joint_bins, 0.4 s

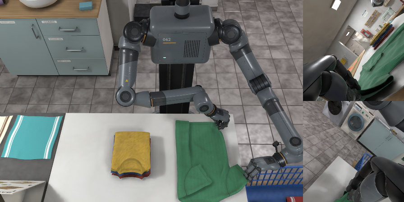R joints 49 19 -81 110 44 -54 10, 330 198 30, 0 1 -100, 1 100 1, 0, tips 14 39 124, 24 49 124, 6 51 126, -13 48 121. L joints 26 35 4 64 103 -82 -95, 620 281 55, 33 -51 -79, -11 81 -57, 0, tips 15 -37 124, 24 -49 124, 6 -47 125, -13 -48 121. Torso joints 743. Base. Camera 1137 -100 1284, -60 -3 -80, -1 100 -3

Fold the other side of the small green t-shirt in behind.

121 143 132 144 125 138 125 0 128 128 128 128 128 128 128 128 128 128 128 128 124 134 112 173 108 138 162 1 128 128 128 128 128 128 128 128 128 128 128 128 128 128 128 128
